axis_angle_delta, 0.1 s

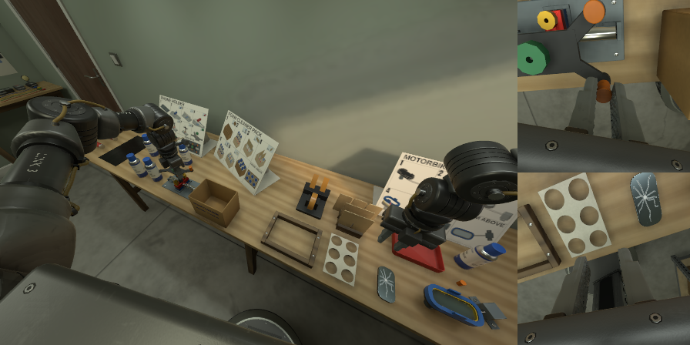R 419 -291 241, 0 0 -100, -34 -94 0, 31. L 575 506 157, -1 1 -100, -52 -86 0, 15. Base. Camera 129 20 733, 68 17 -71, 24 -97 0

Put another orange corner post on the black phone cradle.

right position: 0.0 0.0 0.0
left position: 0.0 0.0 -0.3; gripper: 0.0
base: 0.0 0.0 0.0
